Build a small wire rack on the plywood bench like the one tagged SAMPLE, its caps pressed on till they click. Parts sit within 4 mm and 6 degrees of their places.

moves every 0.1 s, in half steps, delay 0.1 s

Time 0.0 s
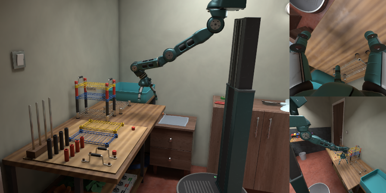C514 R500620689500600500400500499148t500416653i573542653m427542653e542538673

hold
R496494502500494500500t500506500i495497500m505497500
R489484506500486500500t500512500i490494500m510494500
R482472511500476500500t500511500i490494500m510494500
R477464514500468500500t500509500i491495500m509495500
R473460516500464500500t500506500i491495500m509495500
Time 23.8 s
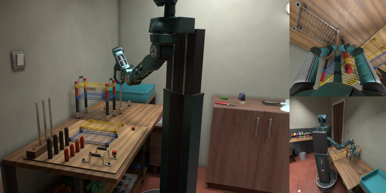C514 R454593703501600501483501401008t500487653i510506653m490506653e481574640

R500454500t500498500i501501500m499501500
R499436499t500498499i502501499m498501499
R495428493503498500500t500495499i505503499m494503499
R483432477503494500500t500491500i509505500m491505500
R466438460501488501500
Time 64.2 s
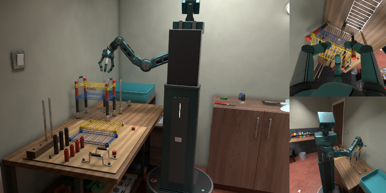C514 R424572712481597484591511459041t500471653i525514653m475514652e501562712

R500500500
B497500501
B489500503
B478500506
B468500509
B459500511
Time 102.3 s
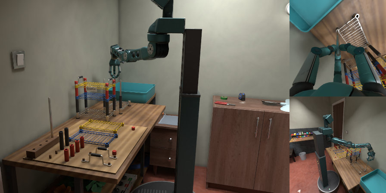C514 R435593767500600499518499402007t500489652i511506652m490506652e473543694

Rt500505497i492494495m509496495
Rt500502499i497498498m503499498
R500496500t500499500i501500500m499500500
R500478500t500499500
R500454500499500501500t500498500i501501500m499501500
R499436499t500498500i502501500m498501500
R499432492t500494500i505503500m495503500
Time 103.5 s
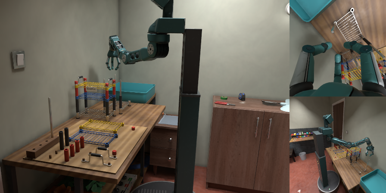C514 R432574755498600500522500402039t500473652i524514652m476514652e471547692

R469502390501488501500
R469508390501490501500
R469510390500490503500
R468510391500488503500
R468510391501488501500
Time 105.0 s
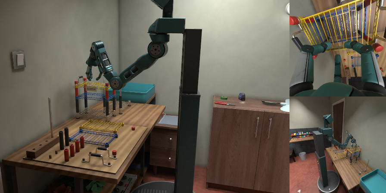C514 R408581670492599509553512416041t500471652i525515652m475514652e455582642

R474524394500486497500
R481528395498486496500
R487532395497486497500
R489534394496488496500
R492536394496488496500
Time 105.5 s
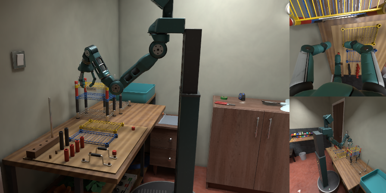C514 R402589639494600508564509424041t500471652i525515652m475514652e456586622

R494538396496486496500
R495538394496486496500
R495536394496486496500
R495536394497486497500
R495536394497486497500
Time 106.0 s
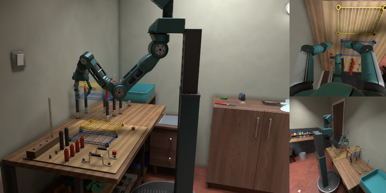C514 R401598614497600505573505432041t500471652i525515652m475514652e460588611

R494534396496486499500
R494532396496486499500
R494532393497486500500
R494532393499486499500
R494532393499486499500
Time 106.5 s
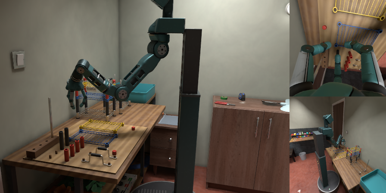C514 R400607586498600503581503441041t500471652i525515652m475514652e463588599

R491530393497486500500
R487530395497486500500
R485532396497486500500
R480532399497486500500
R476530407497486500500
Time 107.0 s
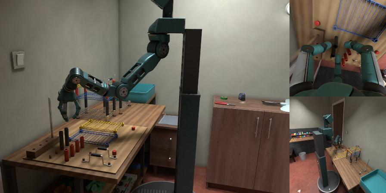C514 R397615559499600501588501452041t500471652i525515652m475514652e464582586

R477522426499490499500
R480516450499492499500
R487508475497496500500
hold
hold
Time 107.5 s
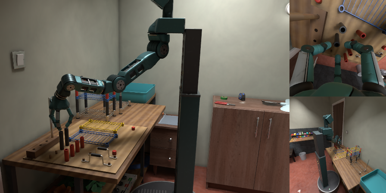C514 R393620544501600500591500459041t500471652i525515652m475514652e460571577

hold
R500500500
hold
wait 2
R499516501t500502500i498499500m502499500
R497532500t500504500i496498500m504498500
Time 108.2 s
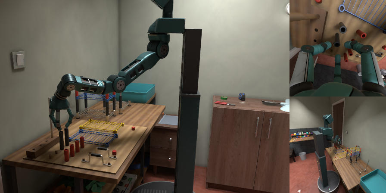C514 R393620544500600500591500459041t500471652i525515652m475514652e460571577

R497540500t500504500
R497536500t500504500i496498500m504498500
R500526500t500504500i496498500m504498500
R501512501t500504500i496498500m504498500
R500504500t500504500i496498500m504498500
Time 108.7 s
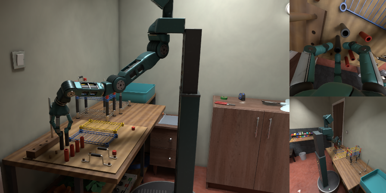C514 R392629544501600500591500459030t500477652i521512652m480512652e460571578

R500500500t500504500i496498500m504498500
Rt500504500i496498500m504498500
Rt500504500i496498500m504498500
Rt500504500i496498500m504498500
Rt500501499i498499499m502499499
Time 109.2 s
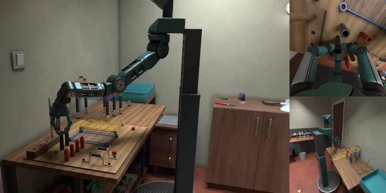C514 R392629544500600500591500459018t500483653i515509653m485509653e460571578

R500496500t500505497i493496496m507496496
R500476500t500509495i488493493m512493492
R500452500t500510495i487493492m514492492
R501434501i488493493
R502422504t500509496m513493493
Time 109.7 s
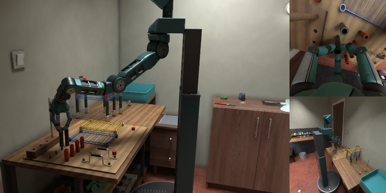C514 R392622544500600500591500459015t500484651i514508651m487508652e460571578

R504408514499504501500
R506398527499506501500
R509408550500508500500
R509422572500510500500
R506442593501512499500
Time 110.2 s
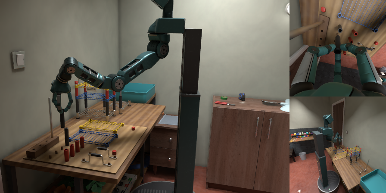C514 R394599552499600499589501454015t500484651i514508651m486508652e458570579

R501456605501512499500
R497468612501512499500
R494472612501512499500
R493474614501510499500
R493478614503510497500
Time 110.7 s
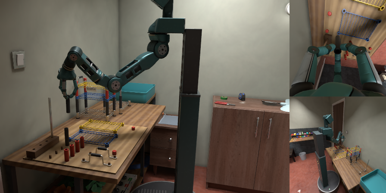C514 R393588579499600499583500445015t500484651i514508651m486508652e454574590

R491480612503512500500
R488478613503512500500
R488476613503512500500
R490474611503510500500
R491474612501510501500
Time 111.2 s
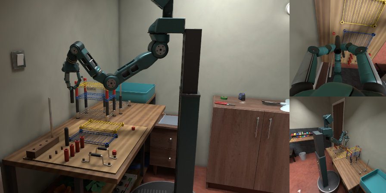C514 R390582609499600501577501437015t500484651i514508651m486508652e448574606

R490470611501512501500
R491466610501512501500
R492462608503512500500
R495458608503512500500
R499454606503512500500
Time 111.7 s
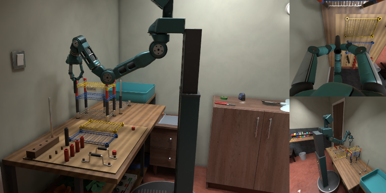C514 R388574638499600502571502429015t500484651i514508651m486508652e443569622

R505454606503514500500
R511456606503514500500
R518464607501514501500
R526474609500514500500
R535484608499516499500
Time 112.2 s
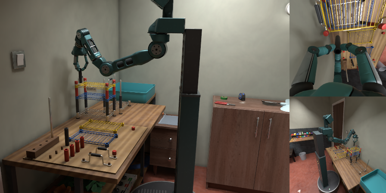C514 R390563666500600503561503421015t500484651i514508651m486508652e440559639

R540490608497516500500
R543496605499516501500
R546498605499516501500
R546500605499518501500
R549500605499518501500
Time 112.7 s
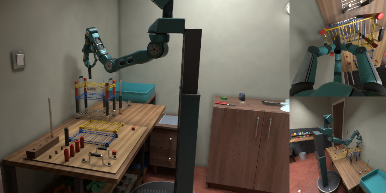C514 R401562694500600501549501413015t500484651i514508651m486508652e445556658

R549500605500516500500
R549500605500514500500
R549500605500514500500
R550500603500514500500
R550500603500514500500
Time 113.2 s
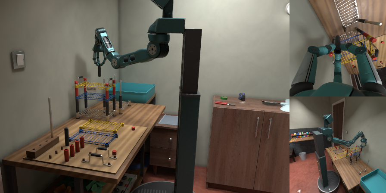C514 R413562722500600500536500407015t500484651i514508651m486508652e454552674

R550498603500514500500
R549498605503514500500
R549500605503514500500
R547500601501514501500i489493494m512491493
R544498595501512501500m512491493
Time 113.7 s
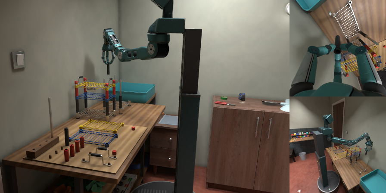C514 R426562749500600500524500403015t500484651i514508651m486508652e464542688

R536498577501510501500m512491493
R523498555503506500500m512491493
R510500528m512491493
R501498508m512491493
Rm512491493
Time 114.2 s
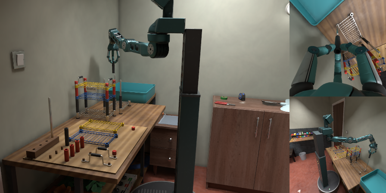C514 R433562764500600500518500402015t500484651i514508651m486508652e470525694

Rm512491493
Rm512491493
Rm512491493
Rm512491493
Rm512491493
Rm512491493
Rm512491493
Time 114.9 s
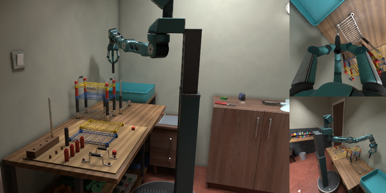C514 R433562765500600501518501402015t500484651i514508651m486508652e470525694

R503502500m512491492
R507504504499502501500m512491492
R513508509m512491493
R515508510499500501500m512491493
R512508508m512491493
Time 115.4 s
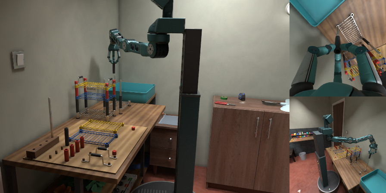C514 R435563766500600500517500402015t500484651i514508651m487508652e471525695

R506508502m512491493
R501512499m512491493
R499514499m512491493
R500514500m512491493
R500510500m512491493
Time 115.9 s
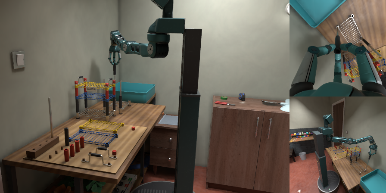C514 R436566766499600500518500402015t500484651i514508651m486508652e472529696

Rm512491493
Rm512491493
Rm512491493
R500502500t500508497i490494495m511491494
R500522500t500506497i492495496m509492495
R500548500t500505498i494496497m508493496
R500566500i495497498m507494496
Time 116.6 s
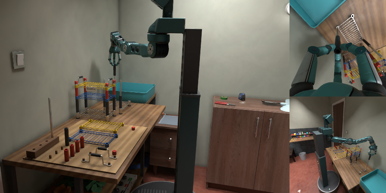C514 R436570766499600500518500402015t500484652i514508652m486508652e472533695

R500570500501498499500t500504498m506494496
R501572499i496497498m506494496
R500570497501500501500m505495497
R501562499502502510500t500504499m505495497
R503550500507500519500i496498498m505495497
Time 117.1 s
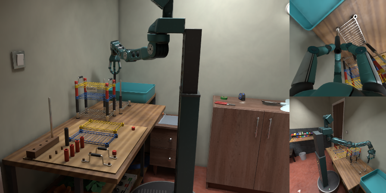C514 R436586766500600500519500402016t500484652i514508652m486508652e473544694

R507542498510500528500m505495497
R508540497512500535500m505495497
R508538497513500536500i497498499m505495497
R508538497513500536500m505495497
R505538497512500538500m505495497
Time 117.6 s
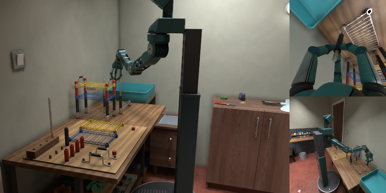C514 R437599766472596510516515402016t500483652i514508651m486508652e485572687

R505540497512500538500i498498500m505495497
R507540498512500535500m505495497
R505544497512500532500i498499500m506494497
R504552498509500524500m506494497
R501562499504500514500t500504498i498499499m505495497
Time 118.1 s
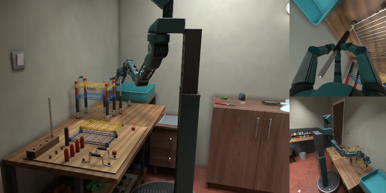C514 R437608766447583519510528405018t500483653i515509652m485509653e494585680

R499558501t500503498m505495497
R497550500m506495497
R499530499m506495496
Rm506495496
Rm506495497
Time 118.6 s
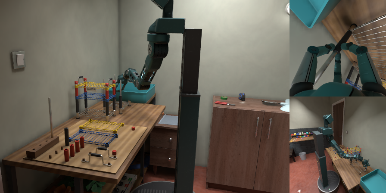C514 R437620766442579520508530405019t500482652i516509652m484509653e496589677

R500506500500500500500i496498499m506495497
Rt500504499i495498499m507494497
Rt500504498m507494496
Ri497498499m505496497
R499504499t500501499i499500499m502499499
R501500499t500499500i501500500m499500500
R512484495t500499500i502501500m499501500
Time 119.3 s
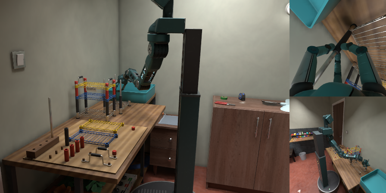C514 R437620766442579520508531405020t500482652i516509652m484509653e496590676

R526466489t500498500i502501500m498501500
R537448482t500498500i503502500m498501500
R539438474500498497500t500496500i504502500m496502499
R529432456499494492500
R512432436499492483500
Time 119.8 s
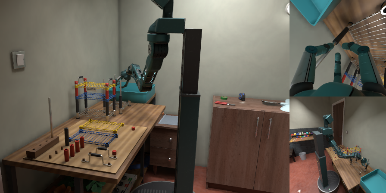C514 R445609761443580520509531405029t500478652i520511652m480511653e499592675

R494434417499490480500t500499500
R480436405499486477500
R471444400499484477500
R466448400497484479500
R463452400497484482500
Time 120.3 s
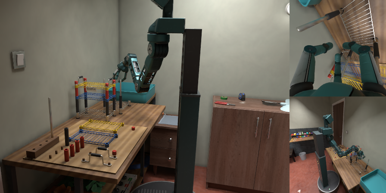C514 R443593738456588515524528407032t500476652i521512652m478512652e495593671

R461452399497484482500
R459456399497484482500
R454462398498482485500
R450468397499482486500
R447476397498482487500
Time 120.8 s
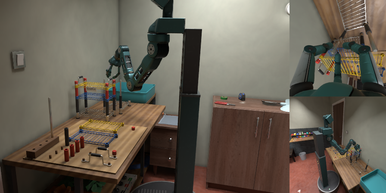C514 R433582712468594509541522412032t500476652i521512652m478512652e481590667

R444484400499482489500
R442492400498484490500
R442498400498484490500
R443502399499482492500
R446504398500482494500
